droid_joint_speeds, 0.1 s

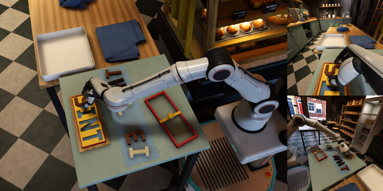R joints 12 40 80 -79 53 132, 809 -316 899, 57 -18 -80, -24 -97 5, 38, tips 22 25 177, 21 106 178, 9 64 89, -14 60 79, -31 60 72. Torso joints 430. Base. Camera 783 479 1995, -19 -54 -82, -95 31 2

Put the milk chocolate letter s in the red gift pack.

[-0.03, -0.12, 0.06, 0.04, 0.06, -0.08, 0.71, 0.000, 0.000, 0.000, 0.000, 0.000, 0.000, 0.000, 0.000, 0.000, 0.000, 0.000, 0.000, -0.010, 0.004, -0.004, 0.002, 0.000, 0.000, 0.00]
